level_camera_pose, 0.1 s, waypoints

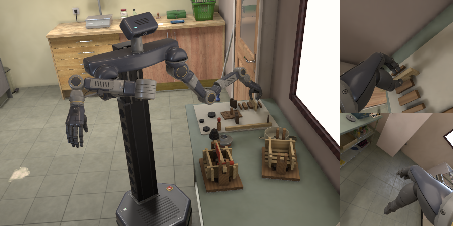R -429 757 1227, 0 100 0, 0 0 -100, 96, tips 15 -12 123, 21 106 124, 4 106 125, -13 107 122, -28 104 102. L 513 1037 2055, -1 99 12, -100 0 -6, 22, tips 15 -29 125, 24 -65 125, 6 -65 125, -10 -40 66, -21 -39 59. Base. Camera 1908, -3 48 88, 100 7 0
R393689557500600500500500400096t500500500i500500500m500500500r500500500l500500500 L628759764499599512400500494022t500500500i500500500m500500500r500500500l500500500 B500500500

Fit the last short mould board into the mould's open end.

R393689557500600500501500400096 L628763764499599512400499494022t500501500i500499500r500501499l499500500
